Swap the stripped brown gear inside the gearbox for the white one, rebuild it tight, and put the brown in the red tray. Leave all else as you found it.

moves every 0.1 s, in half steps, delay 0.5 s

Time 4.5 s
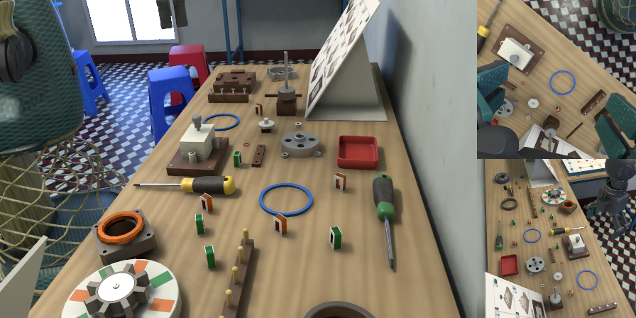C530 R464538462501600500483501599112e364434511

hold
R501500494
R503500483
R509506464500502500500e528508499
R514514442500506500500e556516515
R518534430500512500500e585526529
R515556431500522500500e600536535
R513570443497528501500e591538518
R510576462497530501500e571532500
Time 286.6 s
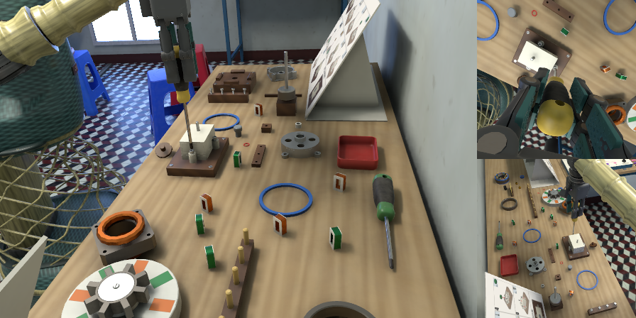C530 R471551423501600500523499403031e449509540

R495498502499392502500
R495498502499392502500e466444491
R494498499498390499500e464444487
R494498499498390499500
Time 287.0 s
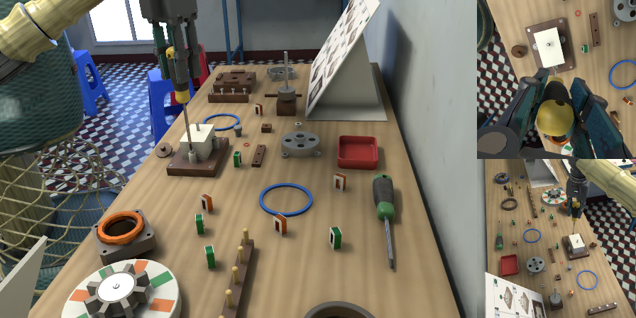C530 R470552423502600500587498450031e443498541

R495498497500390500500e460440478
R496498495500388500500
R496498495500386500500e456440469
R497496496498386499500
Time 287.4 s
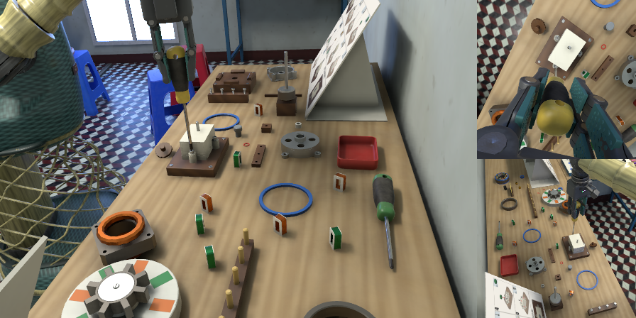C530 R469552423501600500596499529031e436486539

R499498497498386499500e451442461
R500498496500386500500e449444456
R500500496500386500500e446446449
R502498497500386500500e441446445
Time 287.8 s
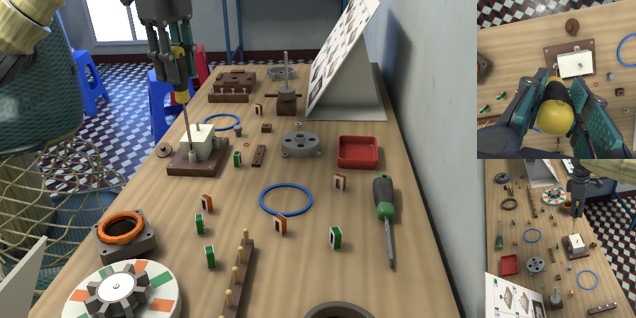C530 R468552423501600501543499590031e426473533

R504498497501386498500e439448441
R504498497501384498500
R503500499500400500500e445460442
R502498501498442499500
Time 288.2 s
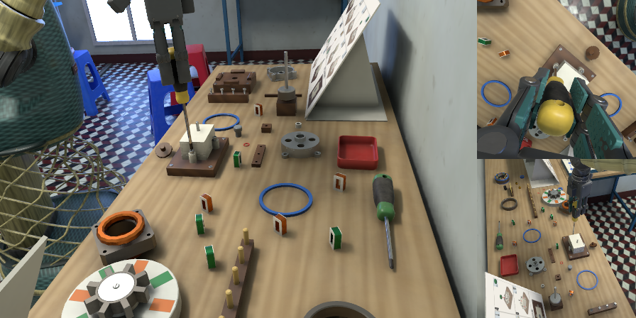C530 R468552422501600501460500592031e415460523

hold
hold
hold
hold
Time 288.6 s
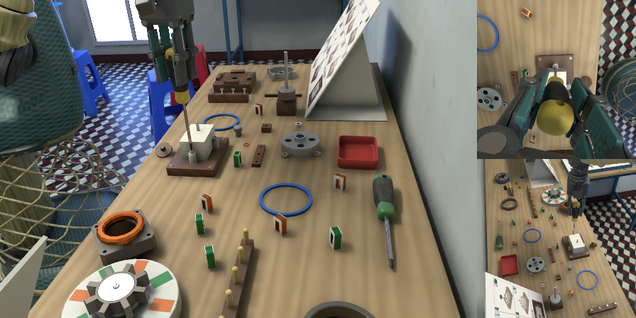C530 R469552421500600501405500530031e403450510

R497500501
R496508503502506501500
R497514501502518501500
R497512501500556500500e536526534
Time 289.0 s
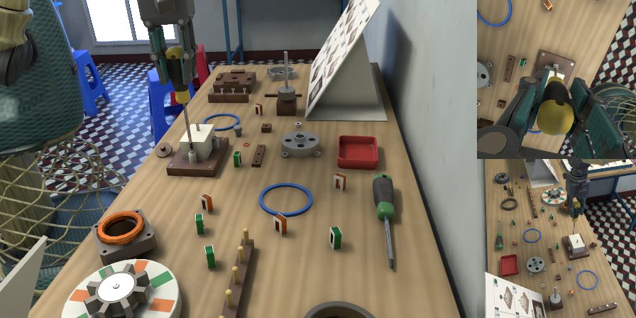C530 R469551421501600500401501515031e401449509

R495508504499594502500e558542560
R498508508499612502500e568554572
R499508506501614503500e570560568
R497508505501616503500e567564560
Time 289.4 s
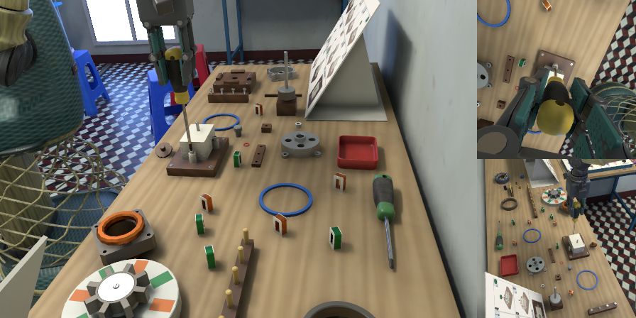C530 R469553421501600501402501519031e402450509

R499506506500616504500e565564556
R501506507500616504500e562568553
R501506507500616504500
R501506507501616503500e555570542
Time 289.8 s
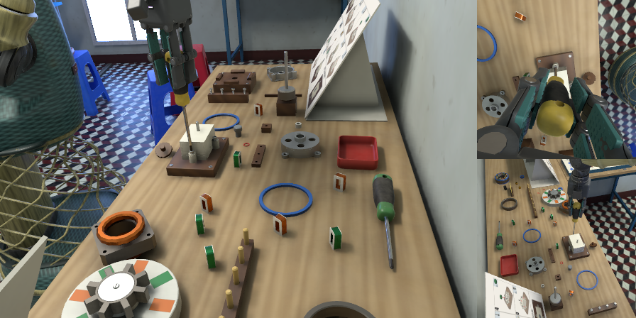C530 R468553422502600501435501576031e414459522

R503506506501616503500
R505506507501614503500e552572531
R506506506501612503500e548570524
R505506503502612501500e543566517
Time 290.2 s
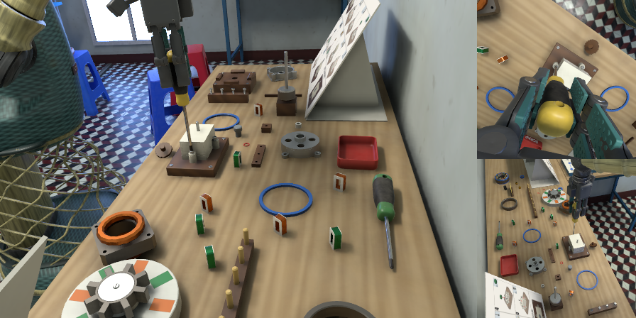C530 R468553423503600501515499599031e425471532

R505506503502610501500
R506506501502610501500e537562511
R506506501500610500500
R507506499500610500500e534560505
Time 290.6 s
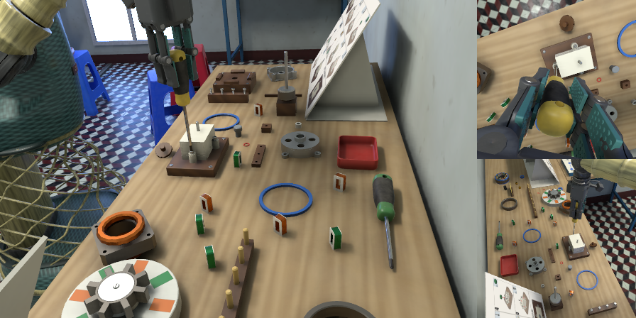C530 R468553424502600500584498554031e435485539

R505506498500610500500e531560501
R506506497500612500500e530560499
R505506496500610500500
R502506497500610500500e525552496
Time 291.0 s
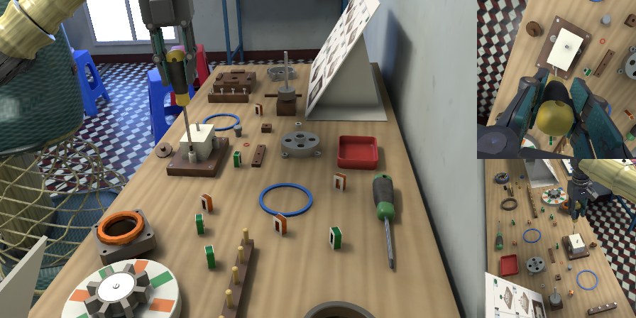C530 R469553424502600500597498476031e442497541

R500506496500610500500e525556496
R502502497499588502500
R501492498499540502500
R499486502500484500500e495490502
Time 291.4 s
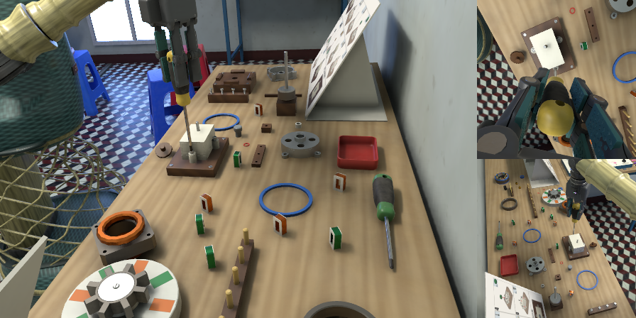C530 R470553423501600500549499413031e448508541

R497488505498434499500e487474507
R499496506498402499500e482460508
R497498505500392500500
R495498504500392500500e475450504
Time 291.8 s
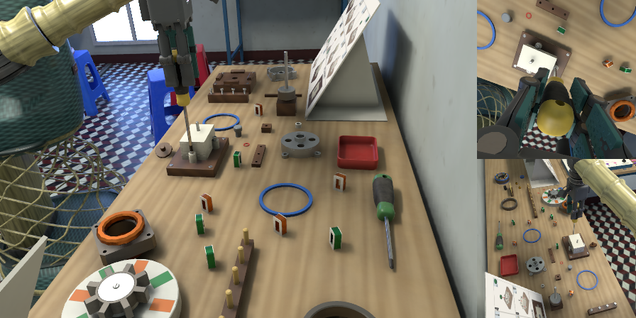C530 R471553422500600500483500402031e451515539

R495496504500390500500
R497498505497390501500e472450501
R495496502498390499500e473452499
R495498502500390500500
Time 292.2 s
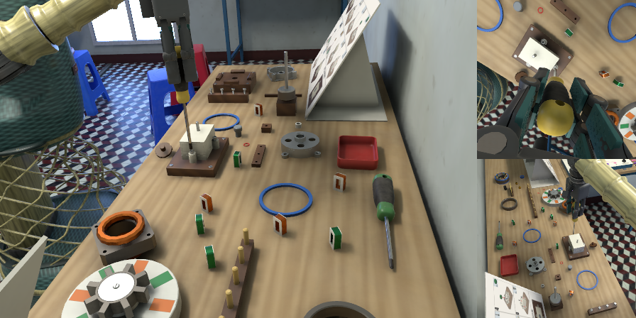C530 R471552423501600499534499406031e448507541

R495498502500392500500e466444491
R493498501498392499500
R494498499498388499500e462442486
R495498497499386502500
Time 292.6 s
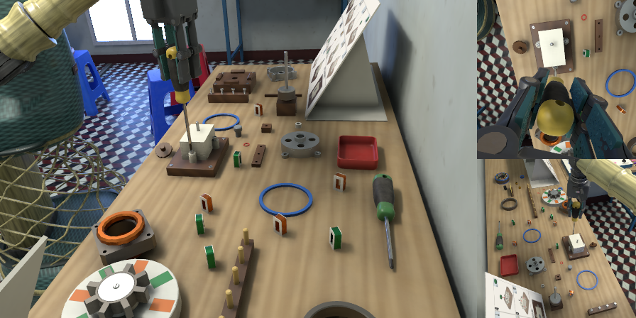C530 R470552424501600499592498461031e442496541

R495500497499386502500e459440475
R495498497500386500500e455440470
R497498496501384498500e450440466
R498498495498386499500
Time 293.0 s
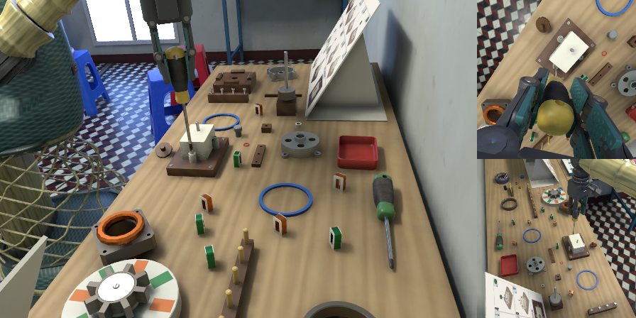C530 R469552424502600500592498540031e434483538

R498498495498386499500e446440457
R500496496500386500500e447442452
R502498497500386500500e445446447
R504500497500384500500e441448442
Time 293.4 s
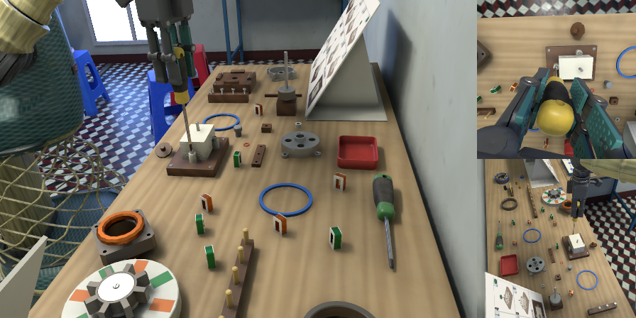C530 R468552423501600501529499596031e424471531

R503500499501384498500e438450438
R504498500501390498500
R503498499500430500500
R500498500500474500500
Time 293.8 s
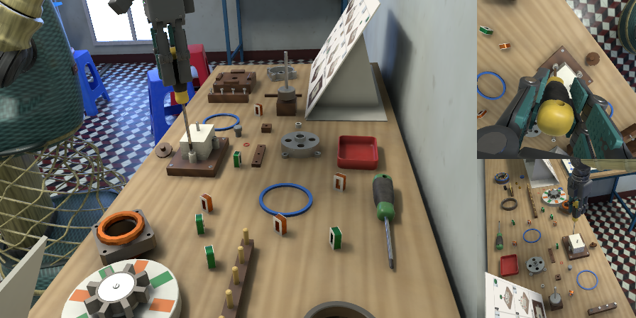C530 R468552421500600501447500585031e413458521

hold
hold
R500508500500506500500
R501516498500518500500e519514511
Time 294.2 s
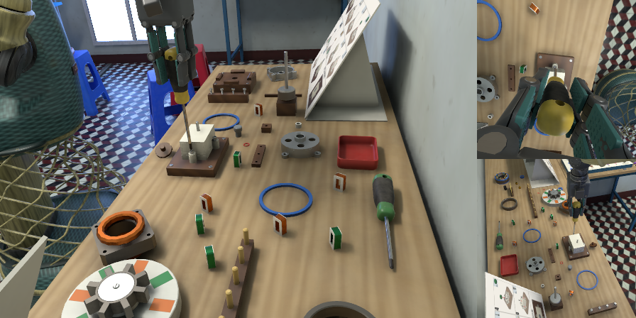C530 R469552421500600501402500520031e401449509

R499514502500556500500e540526536
R495508504500594500500e555540558
R497508505499612502500e565550568
R497508505499616502500e566558566
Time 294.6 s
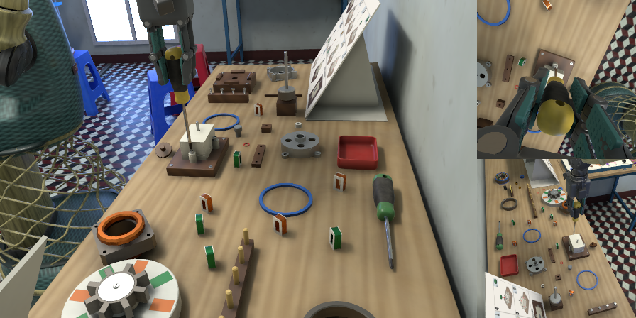C530 R469552421500600501401500515031e401449508

R497506505499616502500e565562564
R499506506499616502500
R501506507500618504500e562568553
R501506507500618504500e561572550
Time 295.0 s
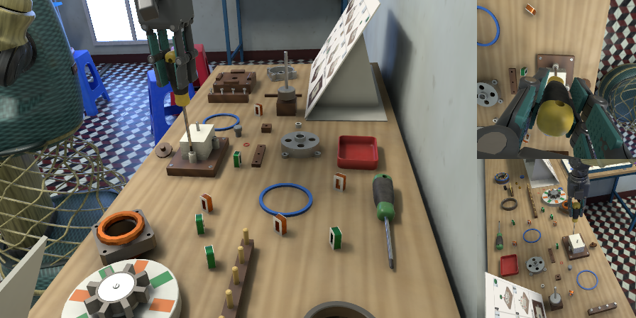C530 R468553421502600501420501560031e410456518

R502506508501616503500e558572544
R502506508501614503500
R503506506501614503500e548568529
R506506506502612501500e546570523
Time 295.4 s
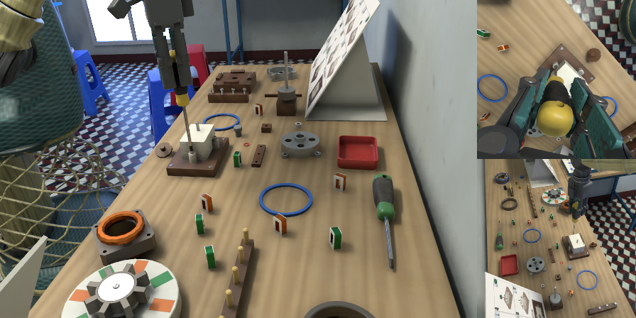C530 R468553422503600501493499600031e422468530

R507506504502612501500e543566517
R508506502502612501500e538562514
R506506501500610500500e535560510
R506506501500610500500e534560509
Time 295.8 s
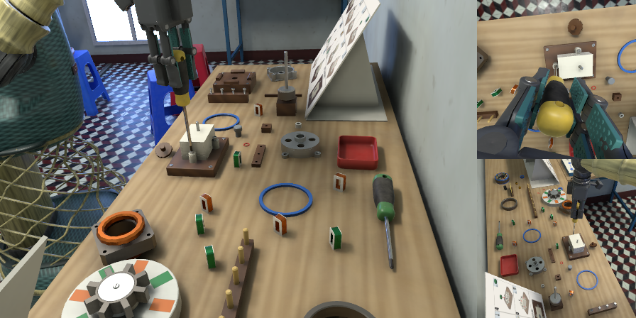C530 R468553423502600500571498571031e433482538

R505506498500610500500e533558507
R505506498500610500500e530558503
R505506496500612500500e530558500
R505506496500612500500
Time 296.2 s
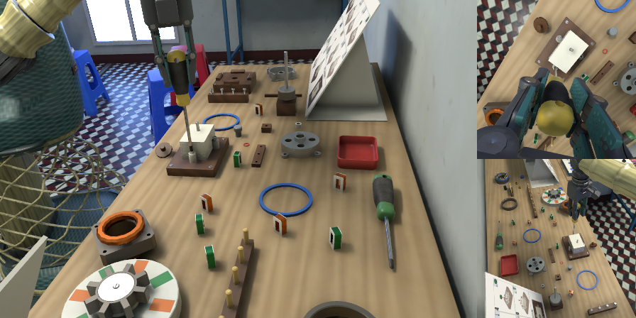C530 R469553424501600500600499496031e441495541

R502506497500610500500e524552497
R500506496500610500500e525556496
R501500498499588502500
R500492500499540502500
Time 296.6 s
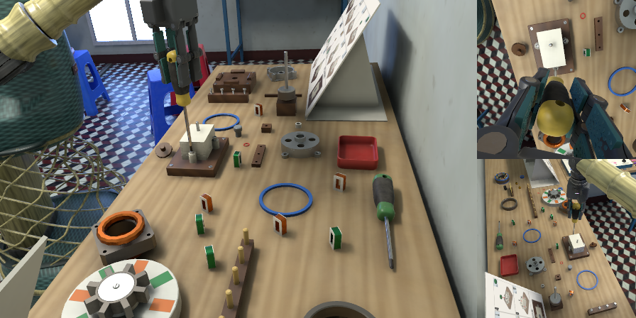C530 R470553423501600500566499425031e447506541

R499486502500484500500e495488502
R498488503500432500500e486470504
R498496503500402500500e480458507
R497498505498394499500e477454508
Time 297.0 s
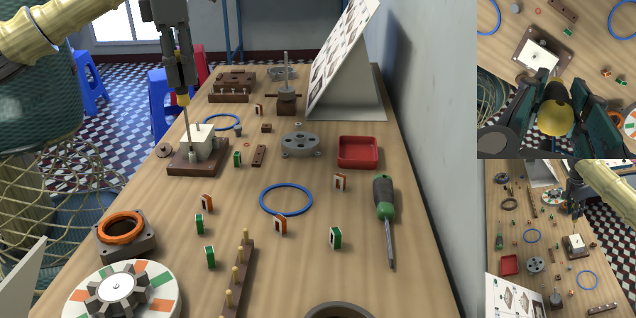C530 R471553422501600500492500400031e451515540

R497496505498392499500e476452507
R495496504500390500500e473450503
R495498504499390502500
R495498502500390500500e471448498
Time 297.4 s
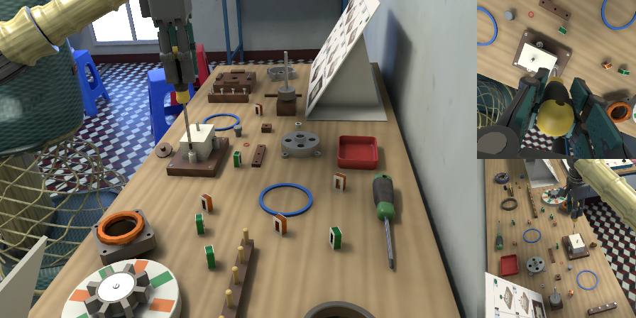C530 R471552423501600500515500401031e449510540

R495496502498390499500
R495498502498392499500e467444493
R495498502500392500500e466446488
R494498499500388500500
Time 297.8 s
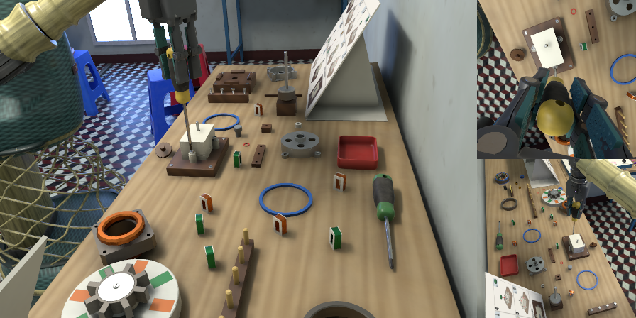C530 R470552423501600500582499443031e443499541

R495500497500386500500e460440478
R493498496498386499500
R496498495498386499500e456440471
R497496496500384500500
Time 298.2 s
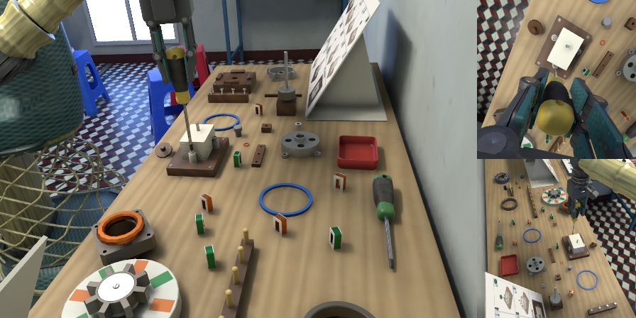C530 R469552424502600500598498521031e436487539

R498498495500384500500e451442461
R498498495498386499500
R502500497498386499500e444444453
R502498497500386500500e445446447
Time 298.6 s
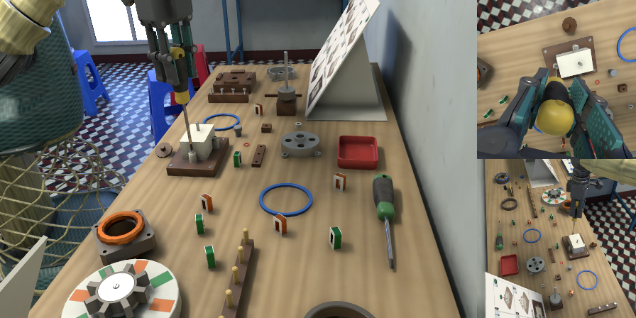C530 R468552423502600500549499587031e427473533

R504498497500386500500e442450443
R504498497501386498500e439450437
R503498499501390498500
R503498499500428500500
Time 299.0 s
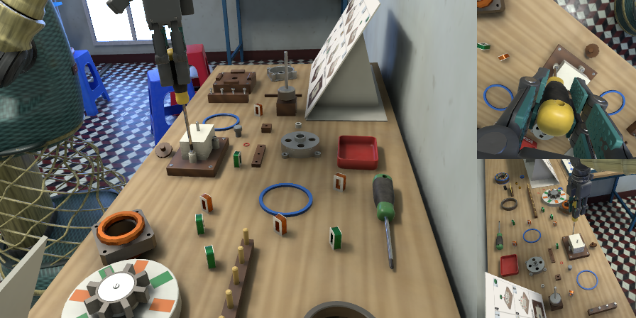C530 R468552422501600501466500594031e415461524

R502500501500472500500
hold
R499498502
hold
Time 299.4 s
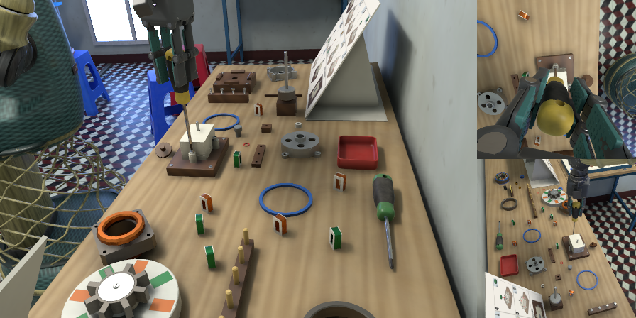C530 R469552421500600501407500536031e403450510

hold
R500508500500506500500e510508508
R498516499500520500500e520514513
R496514503500556500500e535524536
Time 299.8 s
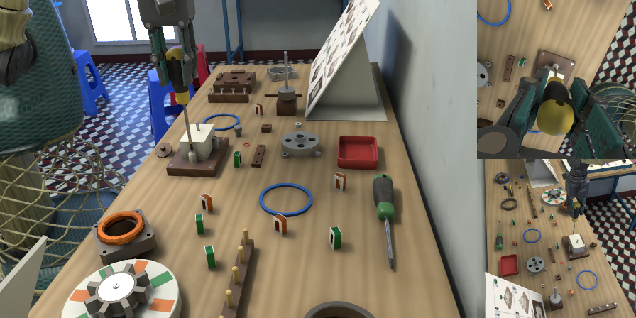C530 R469552421500600501401500515031e401449508

R495508504500594500500e553538557
R497508505499612502500e564550570
R499506506498616503500e568558567
R499506506498616503500e565562564
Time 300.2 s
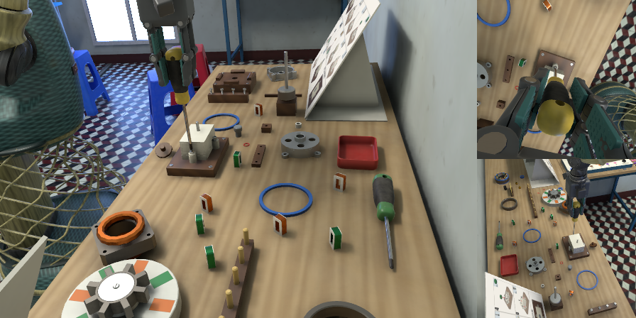C530 R469553421500600501402500518031e402450509

R499506506499616502500e563564560
R499506506499616502500
R501506507499616502500e559568551
R502506508499616502500
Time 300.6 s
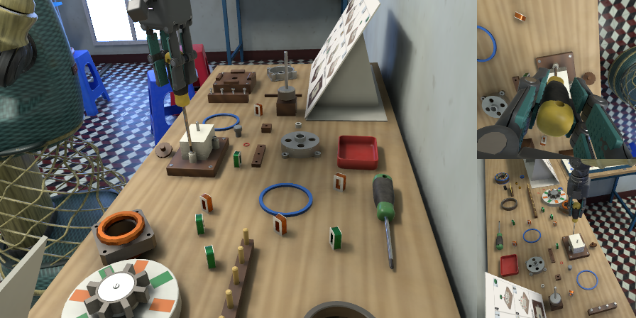C530 R468553421502600502435500576031e414459521

R505506507501616503500e555572537
R503506506501614503500e550572530
R504506505502612501500e545568522
R505506503502610501500
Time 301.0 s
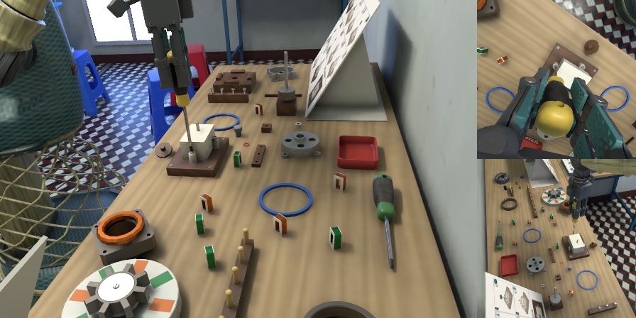C530 R468553422503600501515498599031e425471532

R507506504502610501500e541562513
R506506501500612500500e539564512
R506506501500612500500e535562508
R505506498500610500500e532558504
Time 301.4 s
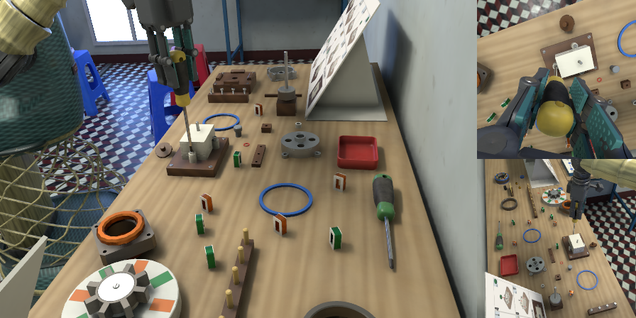C530 R468553424502600500584498554031e435485539

R506506497500610500500e531558501
R505506496500610500500
R504504497500610500500e526554498
R502504497498610499500
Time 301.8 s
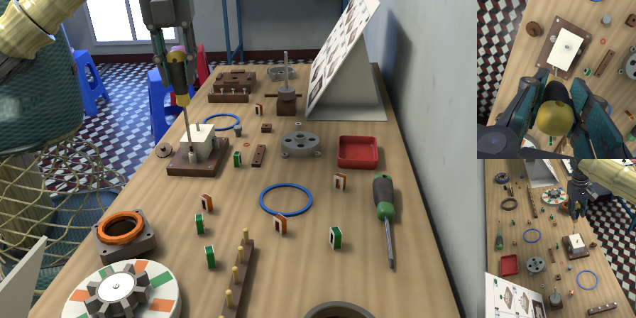C530 R470553424501600500597499475031e442498541

R500504496499612502500e524552495
R500500496500588500500
R499492497e507516495
R499486502500484500500e497492501
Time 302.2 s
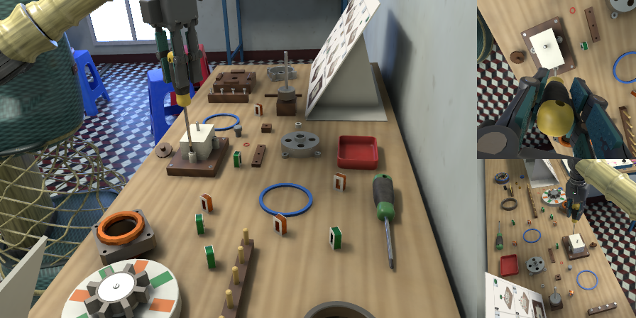C530 R471554423501600500549500413031e448508541

R498488503498432499500e487470507
R497494505498402499500e480456507
R497498505500392500500e476452507
R497498505499390502500e475452504
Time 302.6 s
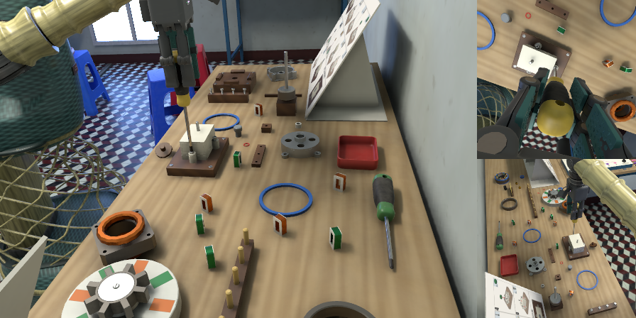C530 R471553422500600500482500402031e451515539

R496498503498390499500e473450503
R495498504498390499500
R494498503500392500500e470446497
R495496502499392502500e472450493
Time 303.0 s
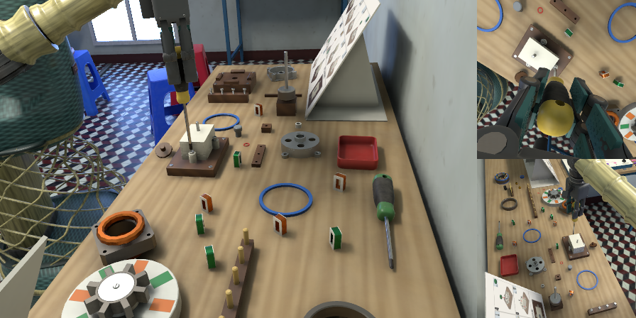C530 R471552423501600499534499406031e448507541

R496498500500390500500e469446490
R496498500500390500500
R494498499498388499500e461440483
R492498498498386499500
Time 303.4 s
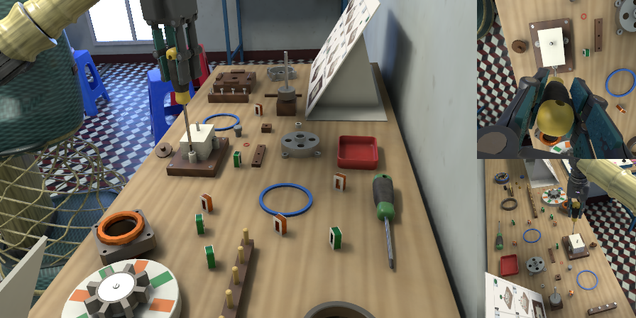C530 R470552423502600499592498461031e441496541

R495498497500386500500e457440474
R496496495500386500500
R497498496498386499500e453442465
R497498496498386499500
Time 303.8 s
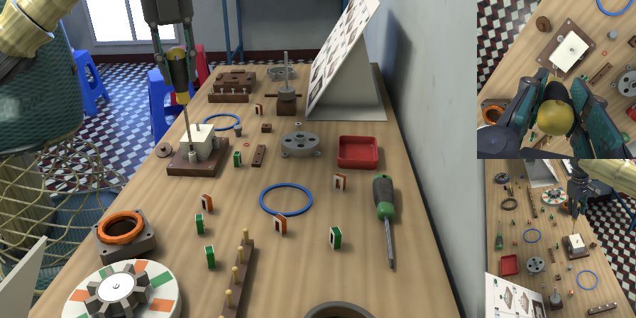C530 R469552423502600500591498541031e434483538

R498498495500386500500e449444456
R501498494500386500500
R502500497500386500500e443446446
R503498499500386500500e441448445
